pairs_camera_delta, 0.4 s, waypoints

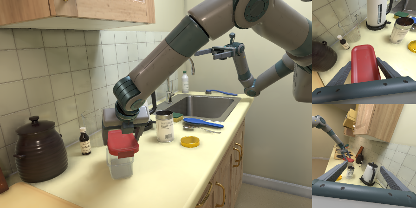R 265 -260 1204, -82 26 -50, -56 -29 77, 128. L -120 121 777, -21 57 79, 95 -7 30, 97. Camera 1339, -6 -96 -26

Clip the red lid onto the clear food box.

R: position x=+0 y=+0 z=+0 rotation rx=-0.1 ry=+0.0 rz=+0.1 | L: position x=-5 y=+1 z=-1 rotation rx=+0.2 ry=+5.4 rz=+1.6 grip=-16
